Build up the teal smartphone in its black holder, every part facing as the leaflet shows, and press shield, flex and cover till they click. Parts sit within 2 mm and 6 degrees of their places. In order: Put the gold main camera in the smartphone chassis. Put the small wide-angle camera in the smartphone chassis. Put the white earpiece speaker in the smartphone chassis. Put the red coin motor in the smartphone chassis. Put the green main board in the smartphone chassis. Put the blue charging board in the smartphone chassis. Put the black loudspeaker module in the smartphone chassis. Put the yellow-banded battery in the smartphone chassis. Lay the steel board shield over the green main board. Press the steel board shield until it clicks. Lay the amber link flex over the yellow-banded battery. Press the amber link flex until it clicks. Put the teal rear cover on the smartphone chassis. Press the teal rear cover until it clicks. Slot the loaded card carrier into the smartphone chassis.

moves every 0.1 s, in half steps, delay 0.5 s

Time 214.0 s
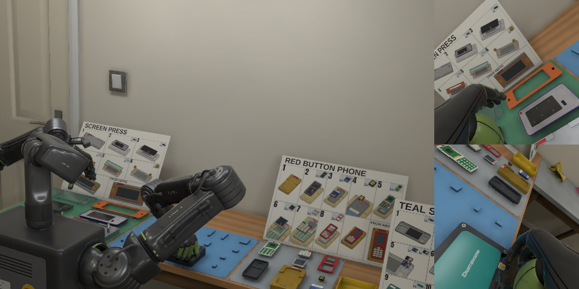C515 R485678590494599508590509457004t518533607i519558607m507545562r490543556l478542551e511604544 L392646660501600500460500409096t515512623i521394624m504394625r487393622l472396602e315633628

R498498496
hold
hold
R499498502497498488500
R498496503493494475500e462478536
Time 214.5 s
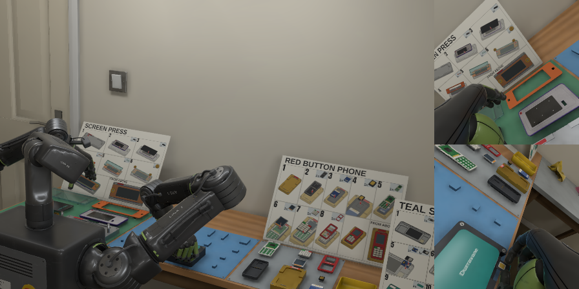C515 R485678589494599508590509457004t518533606i518559608m507545562r490543556l478542551e511604543 L392646660501600500460500409096t515512623i521394624m504394625r487393622l472396602e315633628

R499496504496494482500
R502498504
R505500503
R503500502
hold
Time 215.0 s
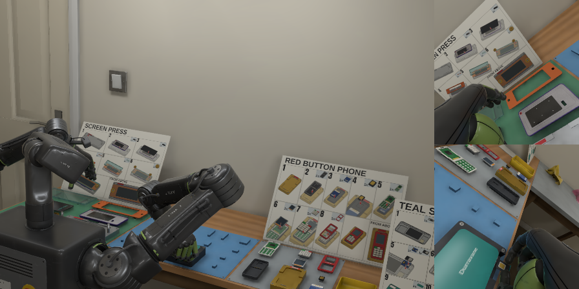C515 R485678588497600507590505457004t518533606i518559608m507545562r490543556l478542551e510603545 L392646660501600500460500409096t515512623i521394624m504394625r487393622l472396602e315633628

hold
R502498501
R503498502
R502498504
R502498504
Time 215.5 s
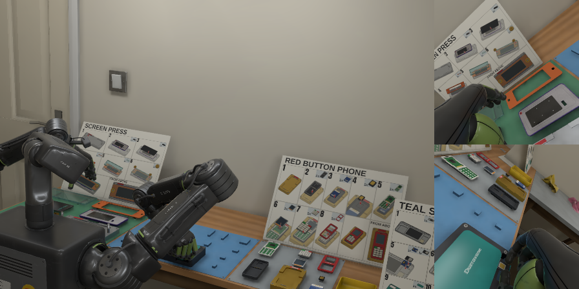C515 R485678590505600505592497460004t517533606i518559608m507545562r490543556l478542551e506601549 L392646660501600500460500409096t515512623i521394624m504394625r487393622l472396602e315633628

R504498505
R505500503
R502500501
hold
hold
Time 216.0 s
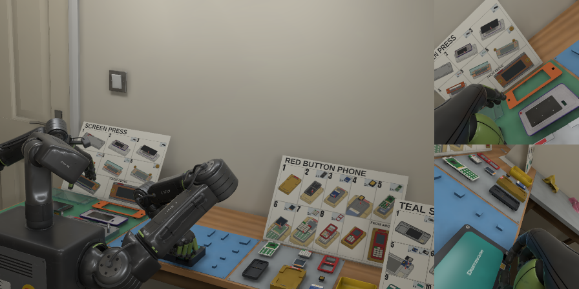C515 R486678591505600505591497460004t518533606i518559608m507545562r490543556l478542551e506602549 L392646660501600500460500409096t515512623i521394624m504394625r487393622l472396602e315633628

Rt500502499i500498498
Rt500500501i500499500
Rt500498500i500502500
Rt500496501i499503500
hold
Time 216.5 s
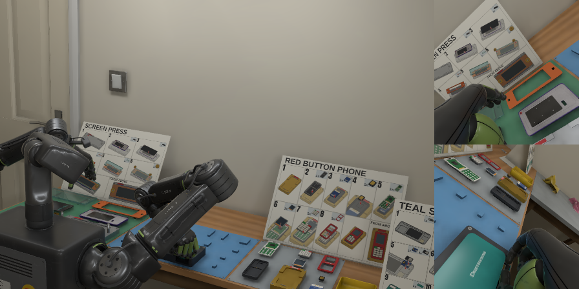C515 R486678592505600505591497460004t517533606i518559608m507545562r490543556l478542551e506602549 L392646660501600500460500409096t515512623i521394624m504394625r487393622l472396602e315633628

R501498498t500498500i500502500
R501494498
R500488500
R500480500499500502500t501501500i500501500m500499503r500499502l500499501
R501476498498500503500m500499507r500497503l501497503
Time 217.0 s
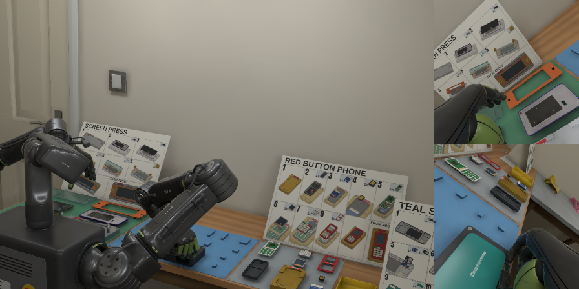C515 R486678592505600505591497460007t517531607i518561608m507545562r490543556l478542551e506602549 L392646660501600500460500409096t515512623i521394624m504394625r487393622l472396602e315633628

R501470498497500505500t500501500m500498507r500498506l500499504
R501468498494500505500m500500506r500499504l500499503
R501474498495500507500m500500505r500500503l501499505
R501486498498500503500r500500502
Rr500500502l501500504
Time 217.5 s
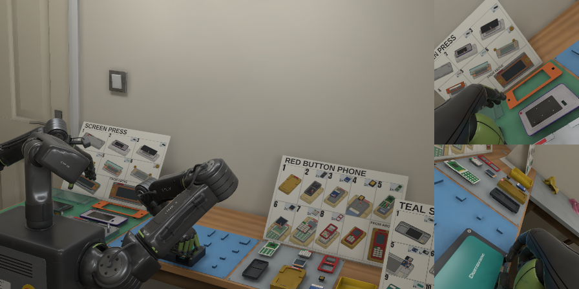C515 R486676592504600504592498460009t517530607i518563608m507544563r490542556l478542551e506601548 L392646660501600500460500409096t515512623i521394624m504394625r487393622l472396602e315633628

Rr500500502l500500502
Rr500500502
Rt504502501i499503502m500500502
Rt524514502i499519509m499501516r500497505l500500501
Rt541530495i500546508m497530546r498508534l500500514
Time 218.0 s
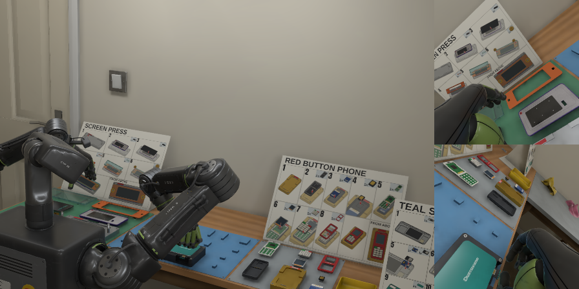C515 R486669592500600501592501460008t517531607i518563608m507543573r490540563l479539558e507600546 L392646660501600500460500409096t515512623i521394624m504394625r487393622l472396602e315633628

Rt541546481i508568490m497583542r494549554l493523540
Rt521552470i507552483m499600511r492595532l481565536
Rt498543471i508525485m501571484r493590498l479576511
Rt486527481i504509492r499550480l488554487
Rt493510492i501501500m500505495l498520488
Rt497495504i494479517m499478513r501494504l501503497
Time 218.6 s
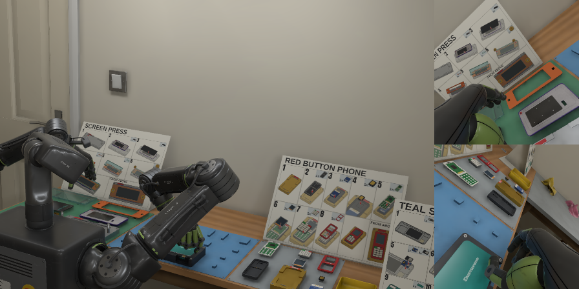C515 R486670592500600501592500460013t552551607i517599619m504558612r490541590l479538570e507600546 L392646660501600500460500409096t515512623i521394624m504394625r487393622l472396602e315633628

Rt495478512i491446528m499431514r502457518l502483510
Rt484464513i493421520m502405480r506414499l511442509
Rt472456503i497436506m503428454r507417461l516426479
Rt473465495i500466498m503470461r504453447l513448460
Rt481478494m501495484l508483465
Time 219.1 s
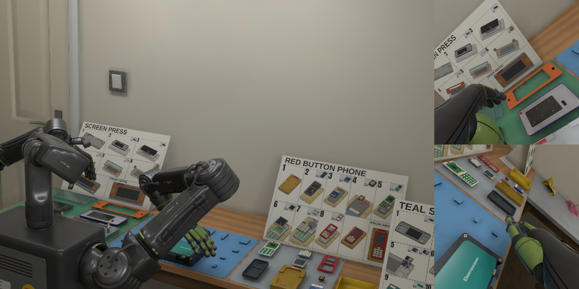C515 R486670592500600500592500460025t558603574i525639602m504646609r483639603l459618590e507600546 L392646660501600500460500409096t515512623i521394624m504394625r487393622l472396602e315633628

Rt493492497i500497499m500499493l503498487
Rt498498499i501496499m500500495r500499497l501500495
R497500493501492498500t498498499i501496499l501500497
R495504487505478496500t498498499r500500499e500492486
R493506483506468495500
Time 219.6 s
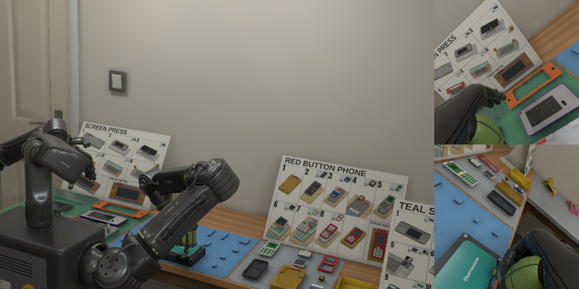C515 R486670592500600500592500460000t528551583i516555627m506544580r490541572l476539569e507600546 L392646660501600500460500409096t515512623i521394624m504394625r487393622l472396602e315633628

R492508480506466495500t499499500
R493512483506466495500i500499500
R495514487508466496500
R497516490508468496500
R497518493505474496500
